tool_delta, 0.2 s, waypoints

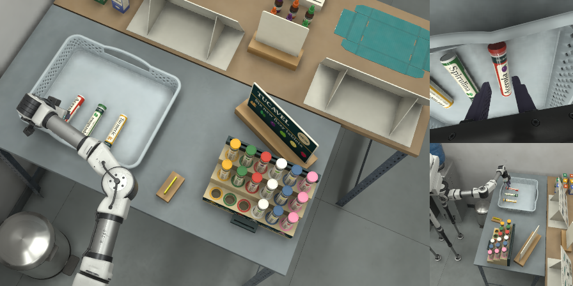R -410 1552 708, 15 93 34, -91 0 41, 35. Base. Camera 2494, 7 93 37, 100 -7 0

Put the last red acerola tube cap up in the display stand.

R504502513501500503500 B500500500
